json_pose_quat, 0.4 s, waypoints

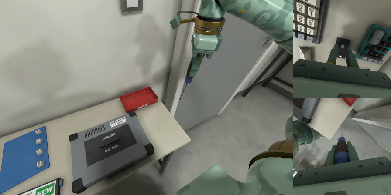R 404 -330 274, 1 0 -100, 78 -63 0, 29. L 477 497 33, 2 -1 -100, 100 0 2, 24. Base. Camera 166 -36 504, 61 -31 -73, -45 -89 0
{"right": {"position": [0.404, -0.330, 0.274], "rotation": [0.000, 0.903, 0.429, 0.005], "gripper": 0.029}, "left": {"position": [0.477, 0.497, 0.033], "rotation": [0.010, 0.707, 0.707, 0.003], "gripper": 0.024}, "base": [0.000, 0.000, 0.000]}

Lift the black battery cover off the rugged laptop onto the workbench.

{"right": {"position": [0.403, -0.330, 0.274], "gripper": 0.000}, "left": {"position": [0.462, 0.449, 0.076], "rotation": [0.006, 0.708, 0.707, 0.002]}}
